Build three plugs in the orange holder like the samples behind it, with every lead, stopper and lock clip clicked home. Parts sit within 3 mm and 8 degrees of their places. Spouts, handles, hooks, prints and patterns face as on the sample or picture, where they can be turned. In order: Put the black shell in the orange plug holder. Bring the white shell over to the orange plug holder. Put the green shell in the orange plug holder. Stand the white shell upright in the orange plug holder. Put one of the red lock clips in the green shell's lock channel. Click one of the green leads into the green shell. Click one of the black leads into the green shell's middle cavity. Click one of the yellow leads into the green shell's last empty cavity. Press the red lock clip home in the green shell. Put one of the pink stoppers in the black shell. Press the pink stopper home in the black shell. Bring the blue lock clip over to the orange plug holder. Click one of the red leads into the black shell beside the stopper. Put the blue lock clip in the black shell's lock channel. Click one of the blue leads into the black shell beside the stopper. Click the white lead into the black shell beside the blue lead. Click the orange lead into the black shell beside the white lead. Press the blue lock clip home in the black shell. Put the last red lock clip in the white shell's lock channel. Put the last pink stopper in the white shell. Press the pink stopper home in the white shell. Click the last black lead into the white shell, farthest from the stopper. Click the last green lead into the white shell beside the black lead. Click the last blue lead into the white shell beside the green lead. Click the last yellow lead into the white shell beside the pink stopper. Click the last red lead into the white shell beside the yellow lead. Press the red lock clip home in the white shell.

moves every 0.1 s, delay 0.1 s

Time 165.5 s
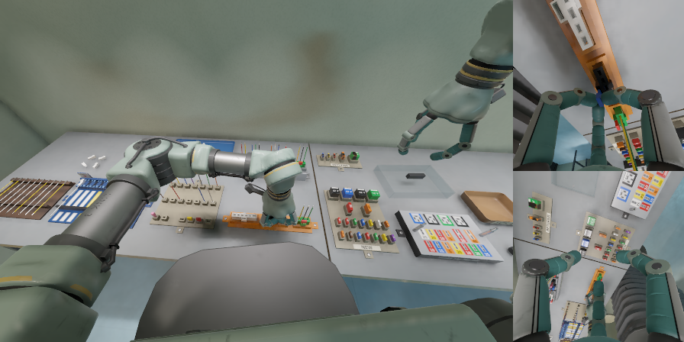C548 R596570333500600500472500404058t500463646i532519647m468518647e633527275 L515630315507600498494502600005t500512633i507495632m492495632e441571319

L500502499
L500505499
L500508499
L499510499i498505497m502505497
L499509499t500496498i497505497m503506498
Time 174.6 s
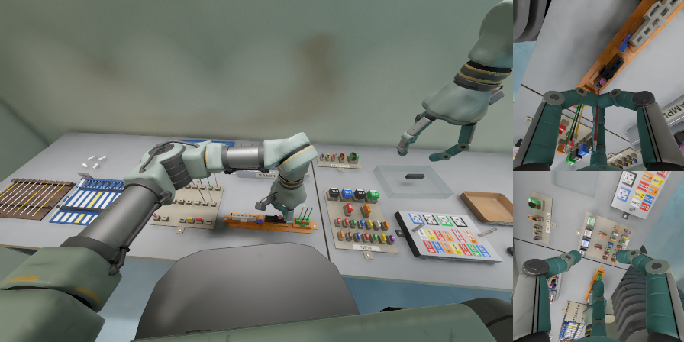C548 R596571333500600500472500404058t500463646i532519647m468518647e633528275 L521623318504600498410504544000t500506632i506497632m493497632e449574319

L500511499
L499513499
L499514499
L499515499
L499514499
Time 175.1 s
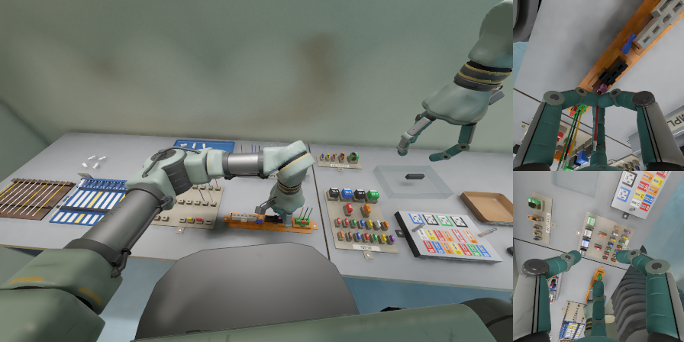C548 R596571333500600500472500404058t500463646i532519647m468518647e633528275 L521629318504600498410504544000t500506631i507497632m493496632e449577318

L499515499t500482485m526514471e500506498
L499517499t500481483i475514472m525514472e500503499
L499517499
hold
hold
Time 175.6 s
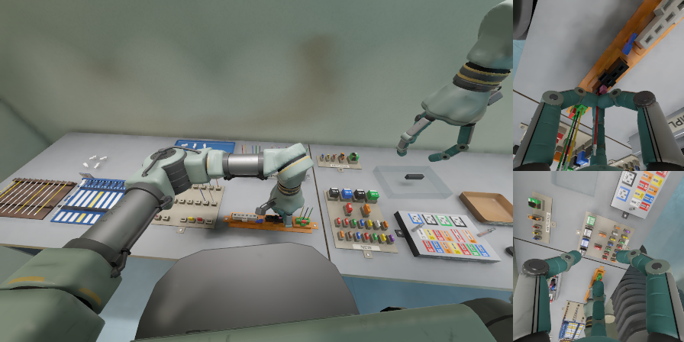C548 R597571334500600500472500404058t500463646i532519647m468518647e633528277 L522630320505600499411505544000t500506630i507496630m493496630e449577319

hold
L499508499
L499501499t500486490i480511482m520512482
L499500499t500495497i492505495m508505495
Lt500501500i500500499m500500499
Lt500502499i501499499m499499499
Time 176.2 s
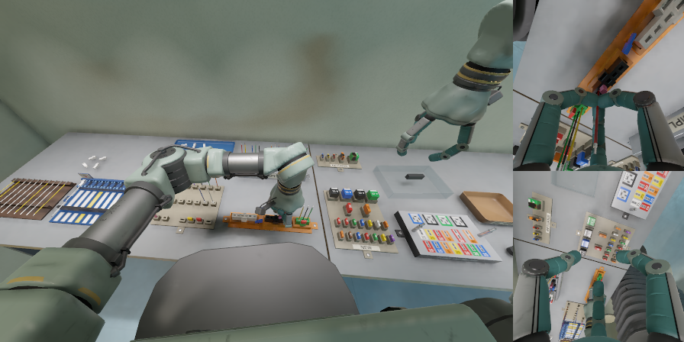C548 R596571333500600500472500404058t500463646i532519647m468518647e633528276 L521629319504600498410504544000t500506631i507497631m493496631e449576318

L499500498t500504500i503498500m497498500
Lt500505500i504498500m496498500
Lt500507501i505497501m495497501
Lt500505502m496497502
Lt500504502i503498502
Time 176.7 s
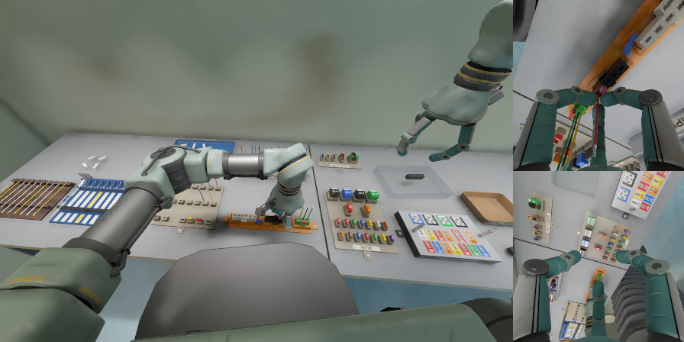C548 R596571333500600500472500404058t500463646i532519647m468518647e633528275 L521630318504600498410504544010t500513630i512494631m489494631e449576318

hold
L499498499
L499491499
L499480499
L499464499
L499452499i499500500
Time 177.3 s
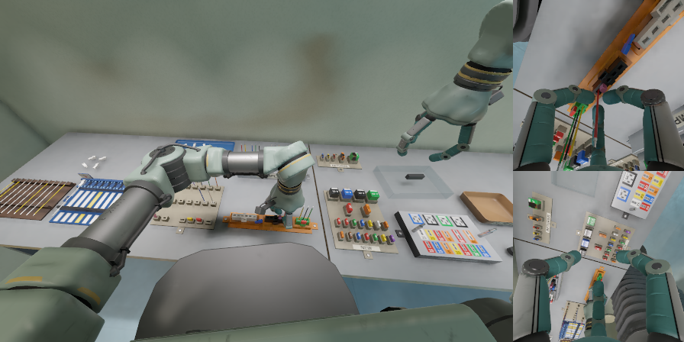C548 R596571333500600500472500404058t500463646i532519647m468518647e633528275 L521627318504600498410504544014t500515632i514493633m487492632e449574319

L496451500
L490458501
L474470505
L457480510500500501500
L443489514
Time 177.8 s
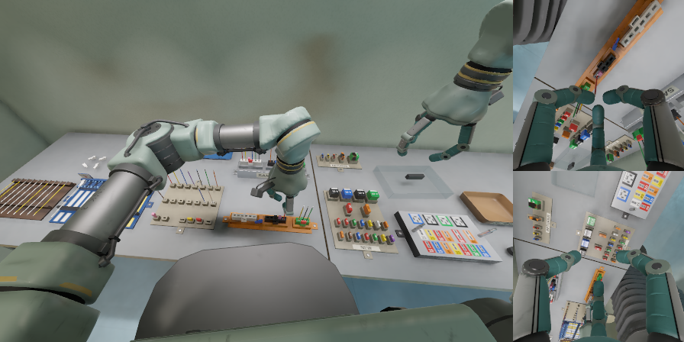C548 R596571333500600500472500404058t500463646i532519647m468518647e633528275 L517608319504600498411504544014t500515632i513493633m487492632e446561321

L438493515500500501500
L436497516
L436498516501500501500
L435499516501500502500
L435499515
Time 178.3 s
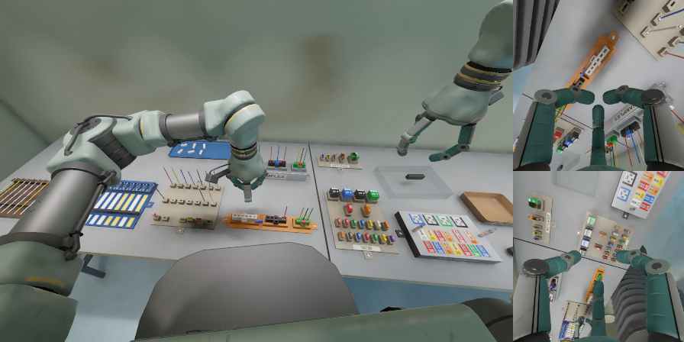C548 R596571333500600500472500404058t500463646i532519647m468518647e633528275 L487606327503600499410503544014t500515632i513493633m487492632e415557316

L436501515
L437504515500500501500e452502476
L443510514501500501500e460506477
L452515511
L468516507
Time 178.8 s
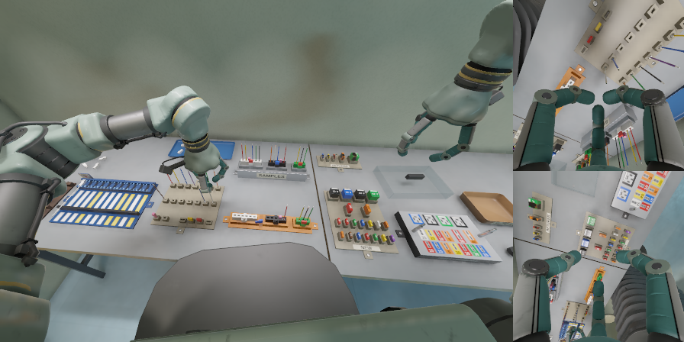C548 R597571333500600500472500404058t500463646i532519647m468518647e634528275 L462607334501600499410501544014t500515632i513493633m487492632e397557307

L481514504500500501500
L492508501
hold
hold
hold
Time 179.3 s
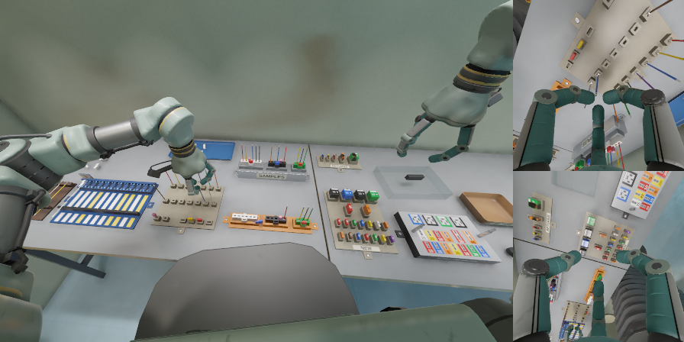C548 R597572333500600500472500404058t500463646i532519647m468518647e634528275 L453614336500600500410500544014t500515632i513493633m487492632e391560303

L504497497501502500500t500504500i504498500m497498500
L509495495501506500500
L518493492500511500500
L526492489500515500500
L532494486500519500500m499500500
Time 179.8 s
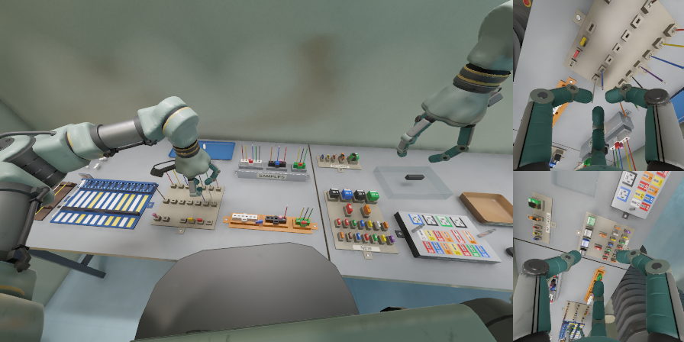C548 R597572333500600500472500404058t500463646i532519647m468518647e634528275 L457612335500600500415500552021t500519632i516491633m484490632e393559305

L535496485500520499500
L535499485500521499500
L535501485501521499500
L535504484501521500500
L535506484501521500500
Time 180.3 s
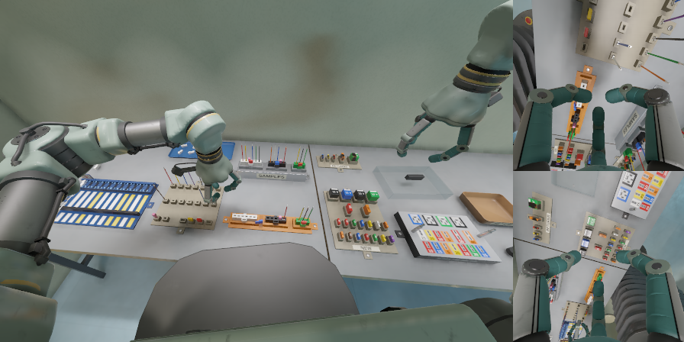C548 R597572333500600500472500404058t500463646i532519647m468518647e634528275 L473612328501600501436500577022t500520632i517491633m484491632e403557311

L535509484501521500500
L535510485501521499500
L535511485500521499500
L535511485500521499500
L534513485501520500500
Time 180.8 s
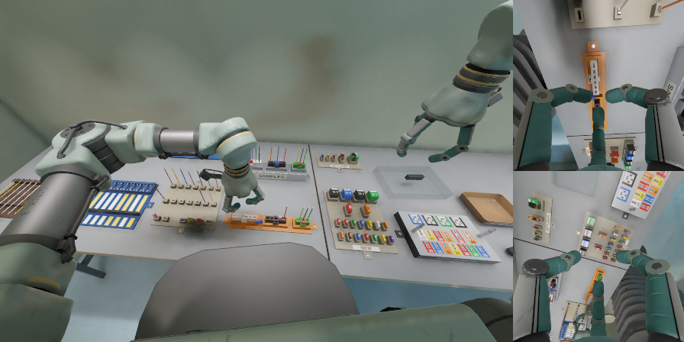C548 R597572333500600500472500404058t500463646i532519647m468518647e633528275 L490616322501600501465499594022t500520632i517491633m484491632e417559317

L531516486501519500500
L524523489501515500500
L516529492500510499500
L508526495500505499500
L502519497
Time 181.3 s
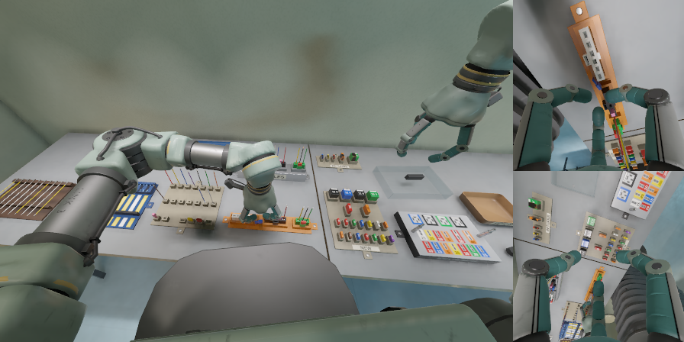C548 R596572333500600500472500404058t500463646i532519647m468518647e633528275 L502627317501600502489499599022t500520632i517491633m484491632e430564320

L500509499
hold
hold
hold
L500503498500500501500
L500508498500499503500
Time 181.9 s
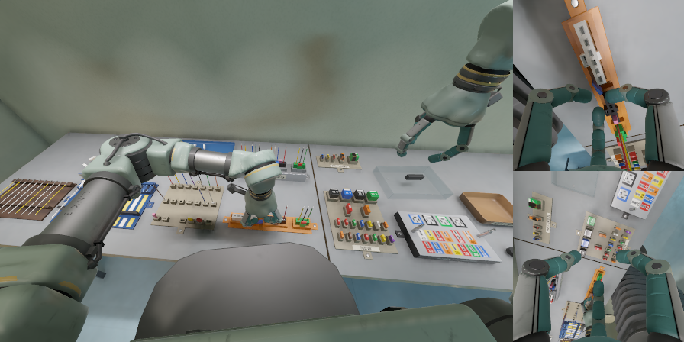C548 R596572333500600500472500404058t500463646i532519647m468518647e633528275 L502631317502600502489499599022t500520632i517491633m484491632e431568319

L500512498
L500512499500499502500
L500512499
L499512499
L499509499
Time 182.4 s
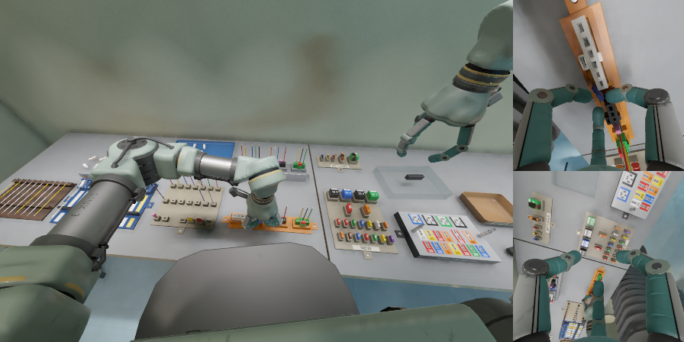C548 R596572333500600500472500404058t500463646i532519647m468518647e633528275 L503636317498600501488499599022t500520632i517491633m484491632e434571319

L499506499500500500500
hold
L499501499
hold
L499499499t500495500i496502500m504502500
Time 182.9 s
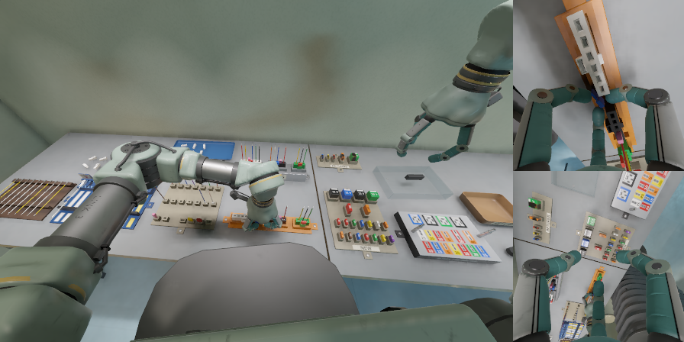C548 R596572333500600500472500404058t500463646i532519647m468518647e633528275 L503639317498600501488499599022t500520632i517491633m484491632e434572319

hold
Li496502500m504502500
Lt500496500i496503500m504503500
Lt500496500i496503500m504503500
Li496503500m504503500
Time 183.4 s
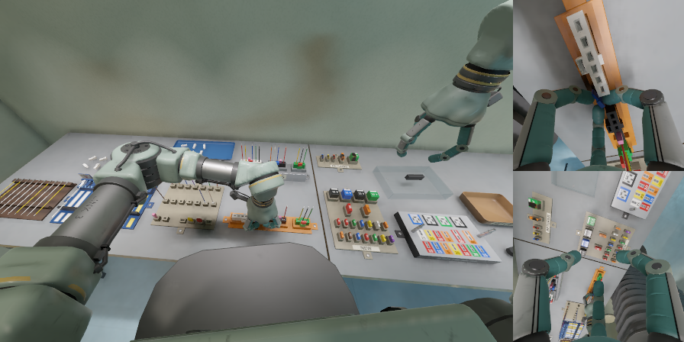C548 R596572333500600500472500404058t500463646i532519647m468518647e633528275 L502639317498600501488499599012t500514632i512493633m488493633e434572319

Lt500501500i495502500m502501500
Lt500499499i497501498m502501498
Lt500497498i495502496m505503496
Lt500494496i495504494m507504494
Lt500495497i497503496m505503496
